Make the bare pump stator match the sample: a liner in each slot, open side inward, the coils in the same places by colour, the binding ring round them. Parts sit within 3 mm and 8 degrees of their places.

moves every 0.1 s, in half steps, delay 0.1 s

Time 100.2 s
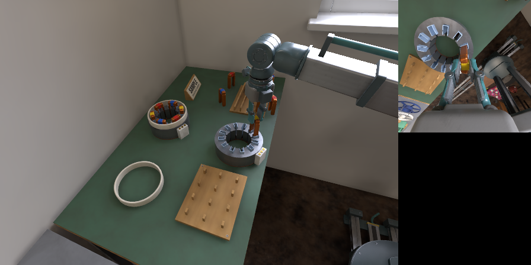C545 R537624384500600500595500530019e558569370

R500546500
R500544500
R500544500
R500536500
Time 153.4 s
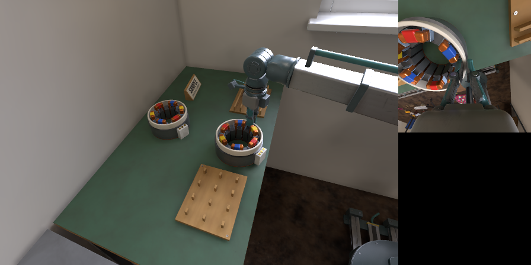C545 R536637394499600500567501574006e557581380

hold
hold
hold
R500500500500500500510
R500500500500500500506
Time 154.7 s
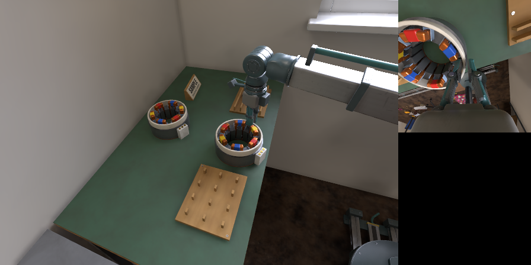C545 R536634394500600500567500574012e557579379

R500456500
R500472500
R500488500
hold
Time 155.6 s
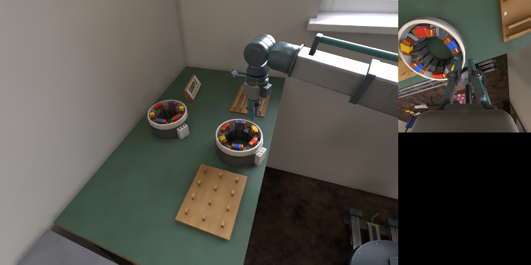C545 R536626394500600500567500574012e557572379

R540422472500500500540
R556422460500500500540
R566428454500500500540
R562444456500500500540
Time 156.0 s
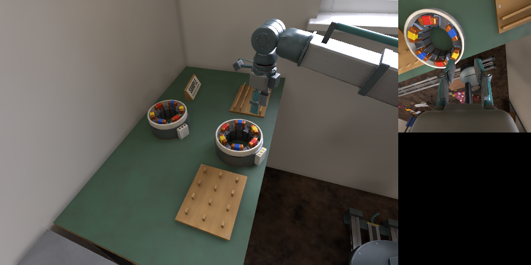C545 R541615390500600500567500574048e562562376

R550460464500500500534
R530476479
hold
R504496497
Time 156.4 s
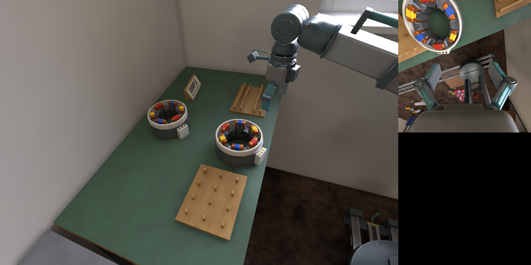C545 R550607384499600500567500574096e570556370

hold
hold
hold
hold
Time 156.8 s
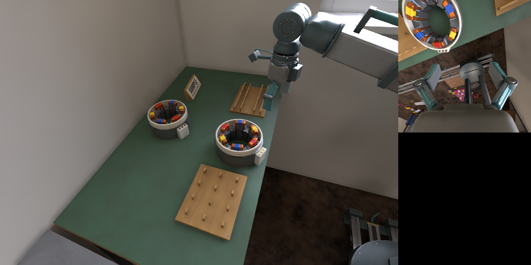C545 R551607384500600500567500574096e571556370

hold
hold
hold
hold
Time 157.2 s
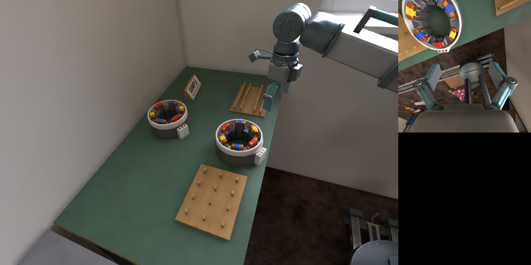C545 R551607384500600500567500574096e571556370

done
